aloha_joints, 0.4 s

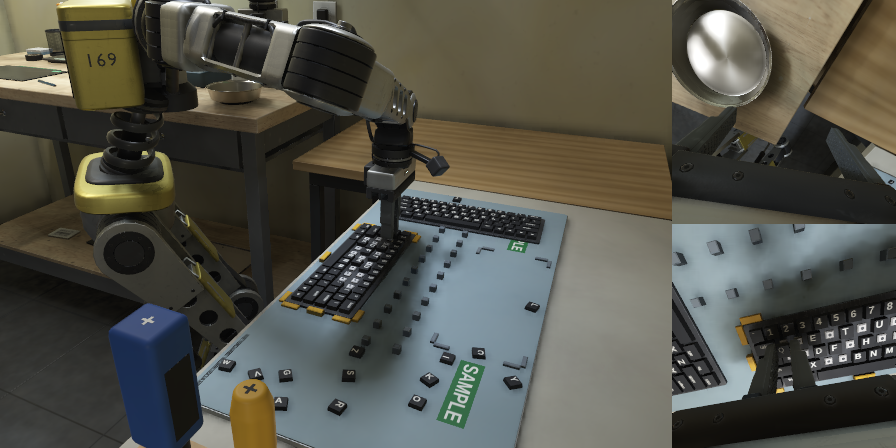R joints 85 66 -109 118 -104 70 -82, 359 -281 36, 0 0 -100, -69 -72 0, 16. L joints 127 87 -109 135 -75 101 -70, 279 316 236, 0 0 -100, 87 -50 0, 110. Torso joints 373. Base. Camera -3 -1070 452, 29 86 -43, 95 -32 0
[2.218, 1.513, -1.899, 2.363, -1.315, 1.769, -1.221, 1.00, 1.475, 1.160, -1.900, 2.053, -1.808, 1.224, -1.433, 0.14, 0.373, 0.000, 0.000, 0.000]

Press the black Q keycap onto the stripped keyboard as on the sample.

[2.218, 1.514, -1.899, 2.363, -1.315, 1.769, -1.221, 1.00, 1.464, 1.158, -1.903, 2.042, -1.816, 1.211, -1.438, 0.19, 0.373, 0.000, 0.000, 0.000]
